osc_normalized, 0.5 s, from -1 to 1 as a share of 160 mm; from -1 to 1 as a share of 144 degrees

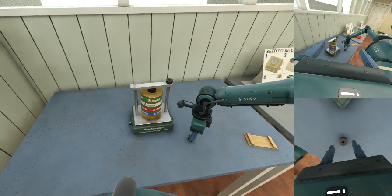R 423 -265 55, -1 0 -100, 86 -51 0, 55. L 239 271 491, 50 -85 -16, -86 -50 -3, 110. Base. Head -8 40. Camera 113 -12 547, 76 -11 -64, -14 -99 0

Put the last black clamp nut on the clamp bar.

[0.000, -0.011, -0.127, 0.000, 0.000, 0.000, 0.00, 0.000, 0.000, 0.000, 0.000, 0.000, 0.000, -1.00, 0.000, 0.000, 0.000, 0.000, 0.000]
